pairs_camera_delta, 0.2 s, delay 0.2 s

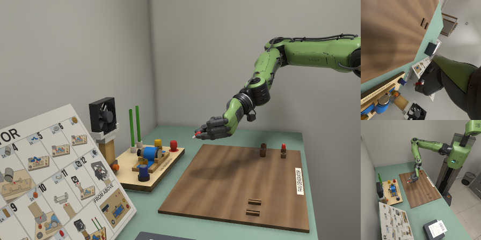R 56 37 947, -95 30 12, 5 49 -87, 1, tips 17 36 125, 16 58 125, 7 45 63, -10 43 55. Base. Camera 428, -3 -96 -27

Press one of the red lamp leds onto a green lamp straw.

position x=-7 y=-35 z=+32 rotation rx=-1.7 ry=+15.1 rz=+9.4 grip=-1 thumb thumb_x=+2 thumb_y=+17 thumb_z=-6 index index_x=+3 index_y=-16 index_z=-7 middle middle_x=+0 middle_y=+0 middle_z=+0 ring ring_x=+0 ring_y=+0 ring_z=+0 | base forward=+0 left=+0 turn_left=+0.0
